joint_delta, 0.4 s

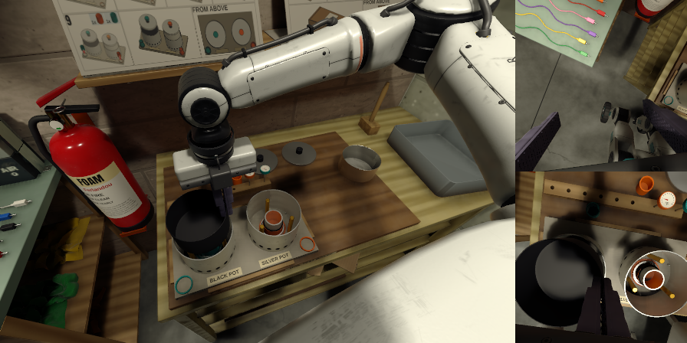R joints 106 28 -107 109 100 -77 84, 407 -87 931, 0 0 -100, -11 -99 0, 3. L joints 145 68 -111 106 -62 114 -115, 350 360 1158, 0 0 -100, 42 -91 0, 128. Torso joints 360. Base. Head -26 47. Camera 142 -35 1328, 61 -30 -73, -44 -90 0

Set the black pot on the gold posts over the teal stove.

R496500482506488523504501 L500500500501500500500500 B500500500
